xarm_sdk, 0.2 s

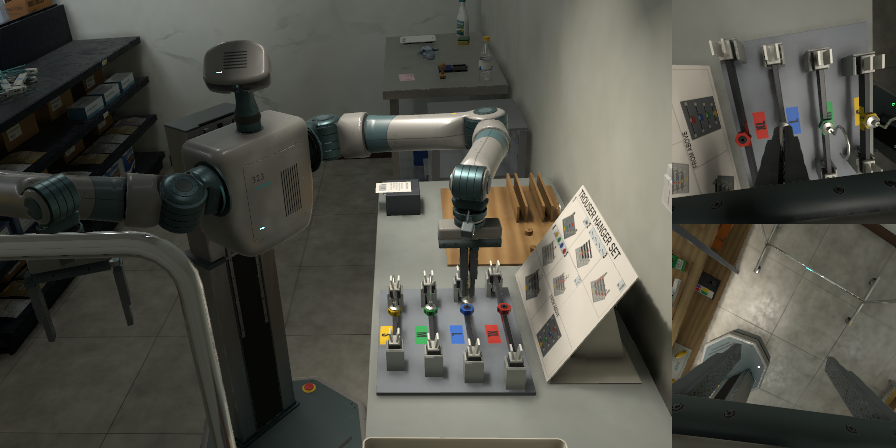R 220 -567 283, 0 0 -100, -54 -84 0, 128. L 611 101 154, 0 0 -100, -79 -61 0, 3. Base. Camera 1255 -945 974, -62 63 -47, 74 67 -8
right.set_servo_cartesian([220.5, -566.6, 283.4, 179.8, 0.0, -32.6])
right.set_gripper_position(850)
left.set_servo_cartesian([610.8, 101.0, 153.6, 179.9, 0.0, -52.3])
left.set_gripper_position(21)
base.move(0.0, 0.0, 0.0)

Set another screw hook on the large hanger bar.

right.set_servo_cartesian([220.4, -566.5, 283.4, 179.8, 0.0, -32.5])
left.set_servo_cartesian([610.2, 103.1, 153.7, 179.9, 0.0, -52.3])
left.set_gripper_position(2)
base.move(0.0, -0.2, 0.0)
